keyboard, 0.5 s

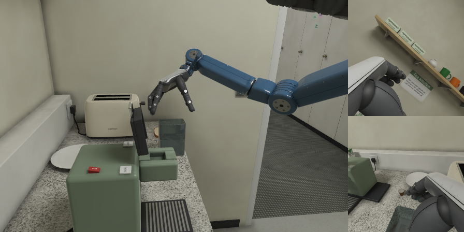R 1 337 986, 10 78 -61, -99 1 -15, 136, tips 21 -16 175, 30 148 177, 6 149 178, -18 150 173, -40 147 146. L 139 -60 282, -58 6 82, 80 27 54, 136, tips 21 15 175, 30 -148 177, 6 -149 178, -18 -150 173, -40 -147 146. Camera 538, 1 35 94, 100 -2 0

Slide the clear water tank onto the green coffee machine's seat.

R> f46 s19
